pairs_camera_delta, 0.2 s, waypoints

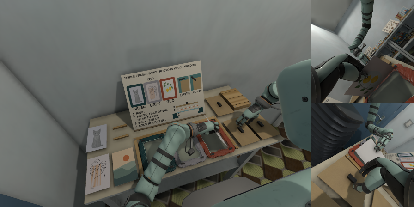R 435 99 699, 6 70 71, -96 24 -15, 30, tips 13 18 104, 17 61 105, 3 61 105. L 268 125 651, 66 32 68, -69 62 37, 0, tips 12 -38 104, 18 -48 104, 3 -48 105. Base. Camera 659, -7 -70 -71

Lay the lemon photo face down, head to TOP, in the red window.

R: position x=+0 y=+0 z=+0 grip=+1 thumb thumb_x=+0 thumb_y=+0 thumb_z=+0 index index_x=+0 index_y=+0 index_z=+0 middle middle_x=+0 middle_y=-1 middle_z=+0 | L: position x=+1 y=+0 z=+4 rotation rx=+0.9 ry=-0.8 rz=-0.4 grip=+1 thumb thumb_x=+0 thumb_y=-3 thumb_z=-1 index index_x=+0 index_y=+2 index_z=+0 middle middle_x=+0 middle_y=+1 middle_z=-1 | base forward=+0 left=+0 turn_left=+0.0
